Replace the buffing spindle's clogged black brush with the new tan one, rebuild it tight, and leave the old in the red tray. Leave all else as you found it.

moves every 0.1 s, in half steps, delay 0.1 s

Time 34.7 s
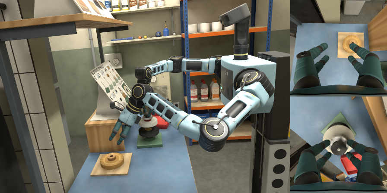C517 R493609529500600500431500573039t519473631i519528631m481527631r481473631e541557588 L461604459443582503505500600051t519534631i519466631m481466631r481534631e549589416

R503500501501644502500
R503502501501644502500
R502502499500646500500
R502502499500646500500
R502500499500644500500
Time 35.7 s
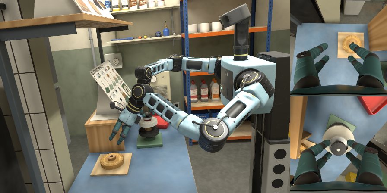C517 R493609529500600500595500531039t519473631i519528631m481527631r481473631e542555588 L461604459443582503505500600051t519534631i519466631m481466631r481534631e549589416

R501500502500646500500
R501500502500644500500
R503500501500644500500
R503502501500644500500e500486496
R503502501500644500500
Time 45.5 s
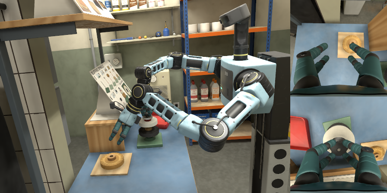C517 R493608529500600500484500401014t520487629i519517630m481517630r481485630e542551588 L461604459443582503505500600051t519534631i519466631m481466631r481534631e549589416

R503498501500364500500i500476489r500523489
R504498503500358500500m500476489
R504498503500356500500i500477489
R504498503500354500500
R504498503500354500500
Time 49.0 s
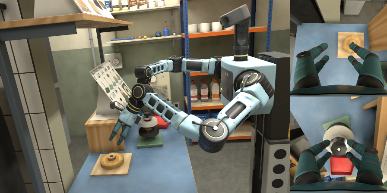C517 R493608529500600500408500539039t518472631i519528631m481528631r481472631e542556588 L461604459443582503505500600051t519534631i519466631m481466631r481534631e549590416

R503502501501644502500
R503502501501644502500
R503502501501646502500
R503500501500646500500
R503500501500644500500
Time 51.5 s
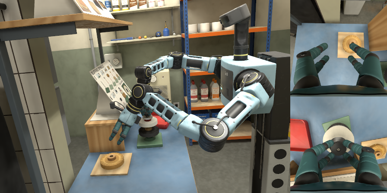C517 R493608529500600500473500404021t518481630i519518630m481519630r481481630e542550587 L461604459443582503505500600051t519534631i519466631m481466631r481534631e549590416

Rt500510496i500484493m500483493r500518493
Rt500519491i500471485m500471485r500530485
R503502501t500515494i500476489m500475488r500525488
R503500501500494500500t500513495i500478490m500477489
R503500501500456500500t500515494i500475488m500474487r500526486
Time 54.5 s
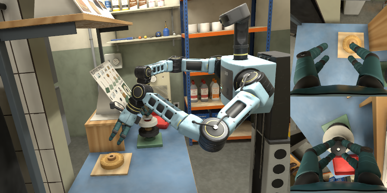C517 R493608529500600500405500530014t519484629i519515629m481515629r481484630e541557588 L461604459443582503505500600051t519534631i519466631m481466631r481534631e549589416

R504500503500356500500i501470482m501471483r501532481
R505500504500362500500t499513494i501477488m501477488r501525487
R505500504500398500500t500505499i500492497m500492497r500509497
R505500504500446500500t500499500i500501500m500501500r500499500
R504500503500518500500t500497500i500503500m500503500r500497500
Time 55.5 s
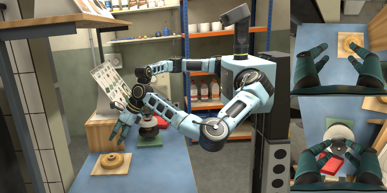C517 R493607530500600500400500500034t519475630i519525630m481525630r481474630e541558589 L461604459443582503505500600051t519534631i519466631m481466631r481534631e549589416

R502500499500644500500t500499501
R502500499500644500500
R503500501500644500500i500499500
R503500501500644500500
R503502501501646502500
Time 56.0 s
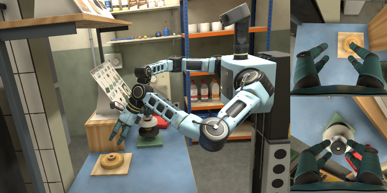C517 R493607530500600500447500585038t519473631i519527631m481527631r481473631e542556588 L461604459443582503505500600051t519534631i519466631m481466631r481534631e550589416

R503502501501646502500e502490499
R503502501501644502500
R503500501500644500500
R501500502500644500500
R503500501500646500500
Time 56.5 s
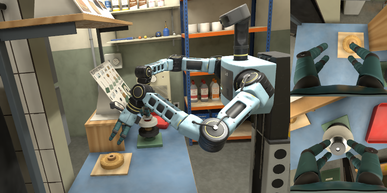C517 R493607530500600500543500590038t519473631i519527631m481527631r481473631e542555589 L461604459443582503505500600051t519534631i519466631m481466631r481534631e549590416

R503502501500644500500
R502500499500644500500
R502502499500644500500
R502500499500644500500
R503502501500646500500
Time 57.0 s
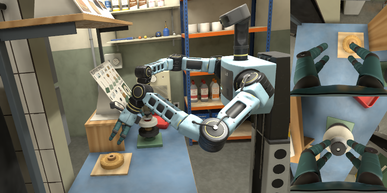C517 R493607529500600500599500512038t519473631i519527631m481527631r481473631e542554588 L461604459443582503505500600051t519534631i519466631m481466631r481534631e549590416

R503500501500646500500
R503502501500644500500e501486497
R503500501500644500500
R503502501500644500500
R501500502500644500500
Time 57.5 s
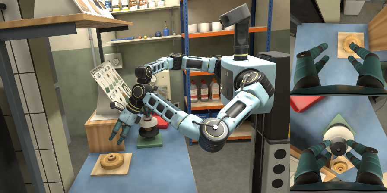C517 R493607530500600500563500422038t519473631i519527631m481527631r481473631e542552588 L461604459443582503505500600051t519534631i519466631m481466631r481534631e549589416

R501500502500644500500
R503502501500638500500t500506500i500495500m500494500r500506500
R503502501500602500500t500503500i500497500m500496500r500503500
R503500501500560500500t500511497i500484496m500483496r500516496
R503500501500528500500t500505500i500496500m500495500r500505500
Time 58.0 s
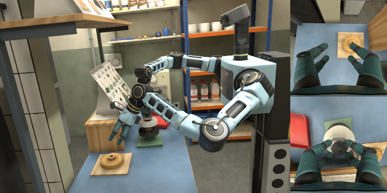C517 R493607530500600500479500402031t519477631i519524631m481523631r481476631e542550588 L461604459443582503505500600051t519534631i519466631m481466631r481534631e549589416

Ri500497501m500501501
Rt500500501i500496500m500495499r500503500
Rt500511495i500480492m500478491r500519492
Rt500516493i500473488m500471487r500525488
Rt500516493i500473487m500471486r500526487
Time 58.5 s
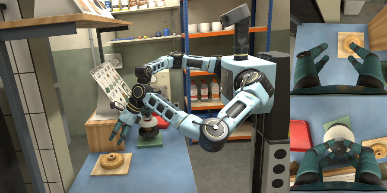C517 R493607529500600500472500404017t519485629i519518630m481519630r481483630e542550588 L461604459443582503505500600051t519534631i519466631m481466631r481534631e549589416

R502500503500492500500t500516492i500470484m500469483r500530483
R502500503500454500500t499516492i500470483m500468482r500531482
R501500502500410500500t499514493i500471484m500469483r500530483
R503500501500376500500t499513494i500472484m500470484r500529484
R504500503500360500500i500472485m500471484r500528485
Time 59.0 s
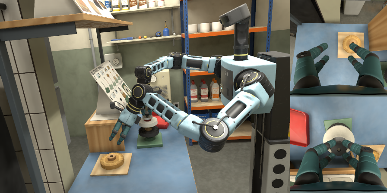C517 R493608529500600500500500400013t520487628i519516630m481517630r481484629e542551588 L461604459443582503505500600051t519534631i519466631m481466631r481534631e549589416

R504498503500354500500
R504498503500354500500
R504498503500352500500
R504498503500352500500
R504496503500352500500
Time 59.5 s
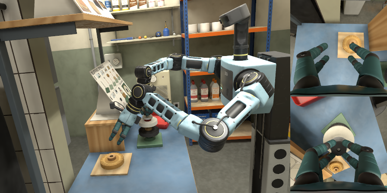C517 R493607529500600500585500447013t520487628i519516630m481517630r481484630e542553588 L461604459443582503505500600051t519534631i519466631m481466631r481534631e549589416

R504496503500354500500
R504496503500354500500
R504496503500352500500
R504496503500352500500
R504494503500352500500
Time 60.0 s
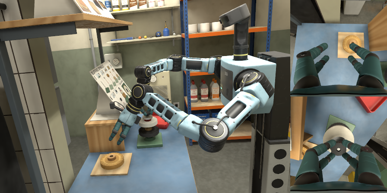C517 R493607529500600500590500545013t520486628i519516630m481516630r481483630e542555588 L461604459443582503505500600051t519534631i519466631m481466631r481534631e549589416

R504494503498352501500
R504494503498352501500
R504494503498352501500i501473485m501472485r501529484e500496500
R503492501499360503500
R503494501501398502500
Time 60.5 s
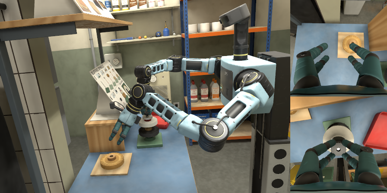C517 R493607529500600500508500600013t520486628i519516630m481516630r481483630e542556588 L461604459443582503505500600051t519534631i519466631m481466631r481534631e549589416

R503500501
R503502501500476500500t498513494i501473485m501473485r501529484
hold
Rt498507498i501481491m501480491r501522490
Ri501482492m501481492r501521491
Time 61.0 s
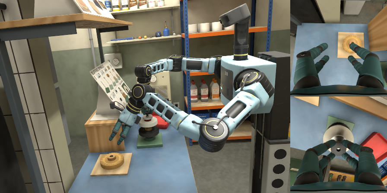C517 R493606529500600500474500596013t520486628i519516630m481516630r481483630e542555588 L461604459443582503505500600051t519534631i519466631m481466631r481534631e549589416

R503498501i501482491m501481491r501521490
R504482500i501482492m501481491r501523489
R509466492500498500500i501483492m501482491r501523489
R526456474500490500500t499508497i501483493m501482492r501523489
R545458449500480500500i501484493m501482492r501522489
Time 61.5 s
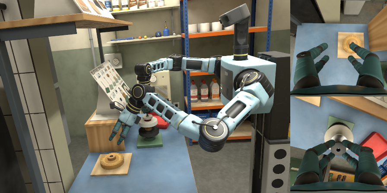C517 R493603529500600500473500596015t519485629i519516630m481517630r481482630e542554588 L461604459443582503505500600051t519534631i519466631m481466631r481534631e549589416

R565474424500470500500i501484493m501482492r501522489
R579492408500464500500i501483493m501482492r501522490
R585520402500462500500i501483493m501482492r501522490
R584544405500462500500t499509497i501482492m501480491r501524489
R576572414499466498500t499508497i501483492m501481492r501522489
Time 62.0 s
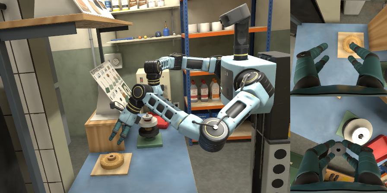C517 R507601513499600500453499588015t519485629i519516630m481517630r481483630e541552582 L461604459443582503505500600051t519534631i519466631m481466631r481534631e549589416

R565596427499470498500t499510496i501480490m501478490r501525487
R551614444499478498500t499512495i501477489m501476488r501528485
R539626460498482501500t499514494i501474487m501473486r501531483
R528632473498488501500i501474486m501472485r501531483
R520630482i501474486m501472485r501530483
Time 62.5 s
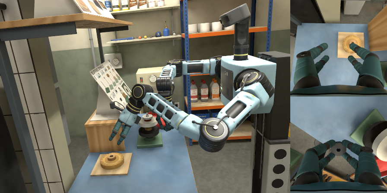C517 R518621500500600501438499578013t519485629i519515629m481517630r481483630e539560573 L461604459443582503505500600051t519534631i519466631m481466631r481534631e549589416

R511612491i501475486m501472485r501530483
R507588496498498501500i501475487m501472486r501530484
R504562500i501475487m501472486r501530484
R503542501i501475487m501472485r501530483
R501524502i501475487m501473485r501530483
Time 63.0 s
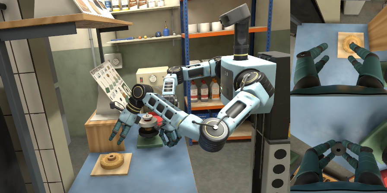C517 R519640498500600500436500577013t519485629i519515629m481516630r481483630e539570570 L461604459443582503505500600051t519534631i519466631m481466631r481534631e549589416

Rt499507497i502483492m502480491r502523489
R501506502t499506498i502484493m502482492r502521490
Rt499507498i502484493m502481492r502522490
Rt499508497i502483492m502480491r502524488
Rt499509497i502482492m502480491r502525488
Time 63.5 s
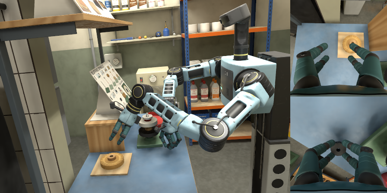C517 R519642498500600500436500577015t519485629i519515629m481516630r481482630e539571570 L461604459443582503505500600051t519534631i519466631m481466631r481534631e549589416

Ri502482492m502480491r502525488
Ri502482492m502480491r502525488
R501502502i502483493m502480491r502525488
Ri502483493m502480491r502525488
Ri502483492m502480491r502525488
Ri502483492m502480491r502524488
Ri502483492m502481491r502524488
Rt499508497i502483492m502481491r502524488
Ri502483492m502481491r502524488
Ri502483492m502480491r502524488
R502510499i502483492m502480491r502525488
R502524499i502483492m502480491r502525488
R502534499i502483492m502480491r502525487
R500536500i502483492m502480491r502525487
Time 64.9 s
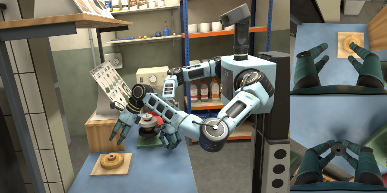C517 R519644498500600500436500577015t519485629i519515630m481517630r481483630e539572569 L461604459443582503505500600051t519534631i519466631m481466631r481534631e549589416

R500528500t500504499i501491497m501490496r501513495
R503518501t500499500i500499500m500499500r500500501
Rt500498500i500502500m500502500r500498500
R503504501t500496500i500504500m500504500r500496500
Rt500492501i500508500m500507500r500493500
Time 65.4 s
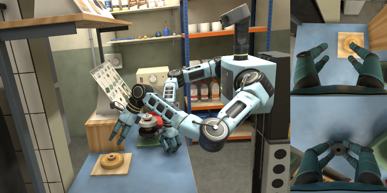C517 R519648498500600500436500577018t519483629i519517630m481518630r481481630e540574569 L461604459443582503505500600051t519534631i519466631m481466631r481534631e549589416

Rt499490501i500509500m500508500r500491500
Ri500507501m500506501r500494501
Rt500497501r500498501
Rr500500501
hold
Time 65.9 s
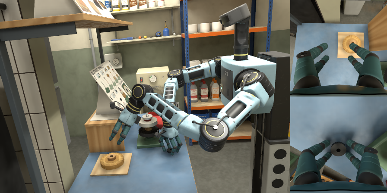C517 R519649497500600500436500577038t519473631i519527631m481527631r481473631e540575569 L461604459443582503505500600051t519534631i519466631m481466631r481534631e549589416

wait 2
R503480501
R501456502
R501424502
R499396503
R497378506498502501500
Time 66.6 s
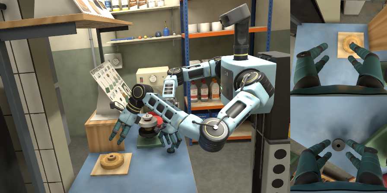C517 R519641498499600500436500577038t519473631i519527631m481527631r481473631e539572570 L461604459443582503505500600051t519534631i519466631m481466631r481534631e549589416

R491368512497504504500
R486366519497506506500
R477368529494508510500t500494500i500505500m500505500r500494500
R465374540491512517500t500485500i500514500m500514500r500485500
R453384552489516522500i500514500
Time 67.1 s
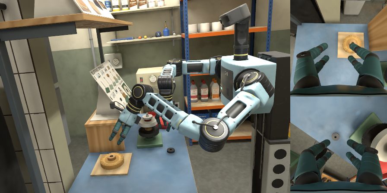C517 R516614501495600497439499579043t519470631i519529631m481529631r481471631e539560575 L461604459443582503505500600051t519534631i519466631m481466631r481534631e549589416

R442402565485522527500
R435422576483524530500
R429446581482526533500
R428466584482526533500
R429484581482526533500m500501500
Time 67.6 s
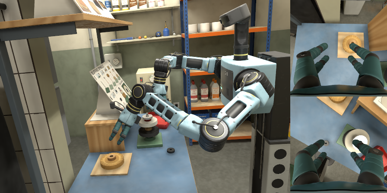C517 R503597514474596488452498588067t519459631i519541631m481541631r481459631e543552590 L461604459443582503505500600051t519534631i519466631m481466631r481534631e549589416

R434498578482524533500
R447512564485520527500
R464520546490514519500
R480526525495508512500
R491526512
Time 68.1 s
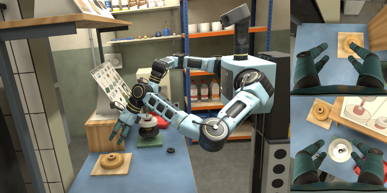C517 R491597527455588483465500594067t519459631i519541631m481541631r481459631e548554604 L461604459443582503505500600051t519534631i519466631m481466631r481534631e549589416

hold
R501510502
hold
hold
hold
R503518501e501500502
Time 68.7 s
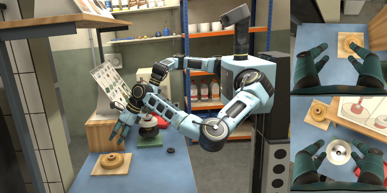C517 R490600528454587483466500594067t519459631i519541631m481541631r481459631e549556606 L461604459443582503505500600051t519534631i519466631m481466631r481534631e549589416

R504534503
R504548503
R503552501
R503548501
R503538501
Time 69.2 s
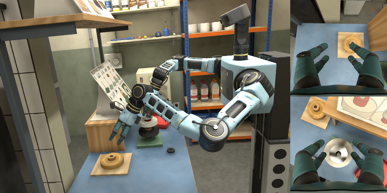C517 R490607528454587484466500594067t519459631i519541631m481541631r481459631e549558606 L461604459443582503505500600051t519534631i519466631m481466631r481534631e549589416

R503524501
hold
hold
Rt500506500i500494500m500494500r500506500
Rt500502500i500497500m500497500r500503500
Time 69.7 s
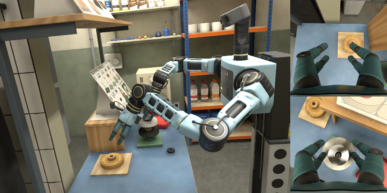C517 R490611528454587483466500594067t519459631i519541631m481541631r481459631e549560606 L461604459443582503505500600051t519534631i519466631m481466631r481534631e549589416

Rt500507499i500488499m500488499r500511499
Rt500505500i500495500m500495500r500505500
Ri500495500m500495500r500505500
Ri500497500m500496500r500504500
Rt500507499i500487498m500486498r500514498
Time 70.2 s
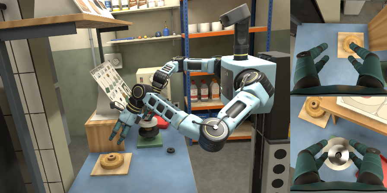C517 R490611528454587483466500594050t519466631i519533631m481534631r481465631e549560606 L461604459443582503505500600051t519534631i519466631m481466631r481534631e549589416

Rt500513497i500479495m500477495r500523495
Rt500514496i500479494m500475493r500525493
Rt500496501i500508502m500499500r500502500
Rm500499500r500503500
Rm500498500
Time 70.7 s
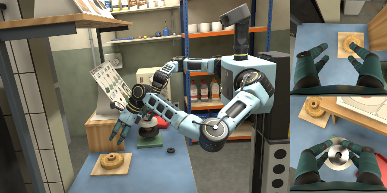C517 R490611528454587483466500594028t519475630i519519629m481533631r481466631e549560606 L461604459443582503505500600051t519534631i519466631m481466631r481534631e549589416

Ri500508501
Rm500496499r500505499
hold
R503498501m500495499r500506499
R503480501
R504456500m500494500r500507500
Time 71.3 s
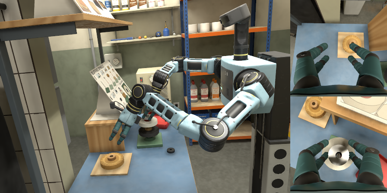C517 R490611528454587483466500594046t519469631i519531631m481534631r481466631e549560606 L461604459443582503505500600051t519534631i519466631m481466631r481534631e549589416

R509438495500498500500
R519432485500494500500m500493499r500508499
R546444463500486500500m500492499
R574462440500478500500
R596486421500472500500m500491499r500508499
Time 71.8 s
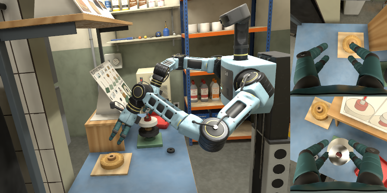C517 R492601526454587482463500593046t519469631i519531631m481534631r481467631e549556606 L461604459443582503505500600051t519534631i519466631m481466631r481534631e549589416

R605508413500470500500
R605534413500468500500m500490499e481502467
R601558418499470498500r500509499
R587586430499474498500m500489498
R574608444499478498500r500510498
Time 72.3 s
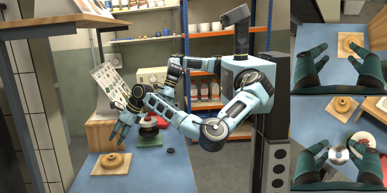C517 R512603509458587474445499584046t519469631i519531631m481533631r481467631e546555599 L461604459443582503505500600051t519534631i519466631m481466631r481534631e549589416

R554624461500484500500m500489498
R540630473500488500500m500489498
R524616486r500511498
R515594494m500488498
R508566498r500512498
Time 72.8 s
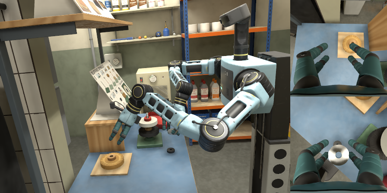C517 R522626501462587470437499577046t519469631i519531631m481533631r481467631e543566593 L461604459443582503505500600051t519534631i519466631m481466631r481534631e549589416

R504546500
R503526501m500487498
Rr500513498
hold
Rr500514497
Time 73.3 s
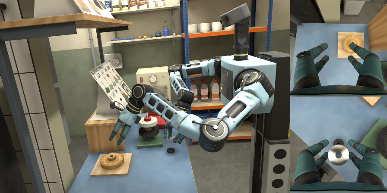C517 R523635500462587469436499577046t519469631i519531631m481533631r481467631e543571592 L461604459443582503505500600051t519534631i519466631m481466631r481534631e549589416

Rm500486497
hold
R499504498r500514497
R489514488m500485497r500515497
R477524479
R469534474
R470540475r500516497
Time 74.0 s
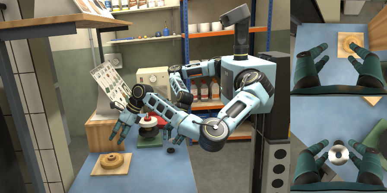C517 R521637499462587469436499577046t519469631i519531631m481533631r481467631e542572590 L461604459443582503505500600051t519534631i519466631m481466631r481534631e549589416

R480540484498500501500m500484497
R491536491t500494500i500507500m500491498r500510498
R497526499t500490500i500511500m500496499r500504499
Rm500498499r500502499
Ri500506500m500499499r500501499
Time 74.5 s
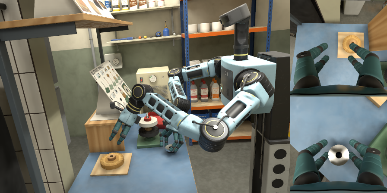C517 R517644496462587469436500577056t519464631i519536631m481533631r481467631e542576586 L461604459443582503505500600051t519534631i519466631m481466631r481534631e549589416

Rm500500499r500500499
Rm500501500r500499500
Rm500502500r500497500
Rm500504501r500496501
Rm500505501r500495501
Rm500505501r500495501
Rm500504500r500496500
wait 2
